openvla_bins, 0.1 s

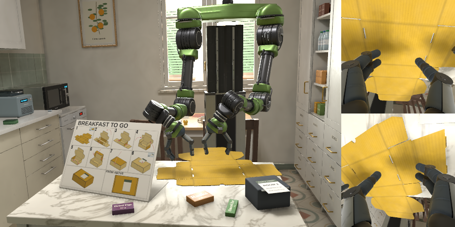R 50 185 1348, 28 95 10, -92 24 32, 75, tips 0 -47 146, 12 45 146, -12 45 146. L 210 169 1363, 4 98 19, -100 3 4, 75, tips 0 47 146, 12 -45 147, -12 -45 147. Base. Camera 1381, -4 -98 -18

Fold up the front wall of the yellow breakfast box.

126 132 139 131 142 133 152 128 128 128 128 128 128 128 128 128 142 133 122 128 135 133 152 128 128 128 128 128 128 128 128 128 128 128 128
